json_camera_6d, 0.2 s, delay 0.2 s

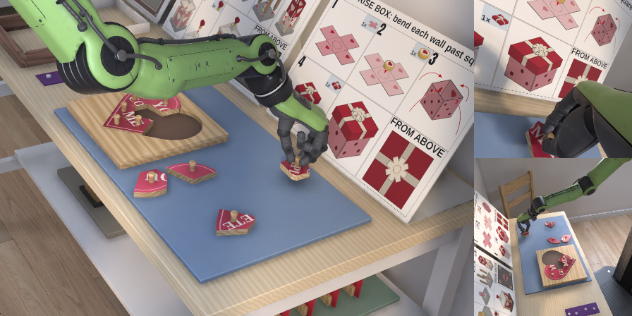R 108 -4 1388, -9 83 54, 99 4 10, 5, tips 15 35 124, 24 55 126, 6 55 125, -10 41 61. Base. Camera 795, 9 -84 -54
{"arm": {"position": [0.108, -0.004, 1.388], "rotation": [-0.062, -0.549, 0.834, 0.994, 0.040, 0.100], "gripper": 0.005, "thumb": [0.015, 0.035, 0.124], "index": [0.024, 0.055, 0.126], "middle": [0.006, 0.055, 0.125], "ring": [-0.010, 0.041, 0.061]}, "base": [0.000, 0.000, 0.000]}

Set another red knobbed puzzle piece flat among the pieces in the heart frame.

{"arm": {"position": [0.042, -0.053, 1.401], "rotation": [-0.220, -0.554, 0.803, 0.971, -0.047, 0.234], "gripper": 0.000, "thumb": [0.015, 0.039, 0.123], "index": [0.023, 0.052, 0.125], "middle": [0.006, 0.053, 0.125], "ring": [-0.010, 0.041, 0.061]}, "base": [0.000, 0.000, 0.000]}
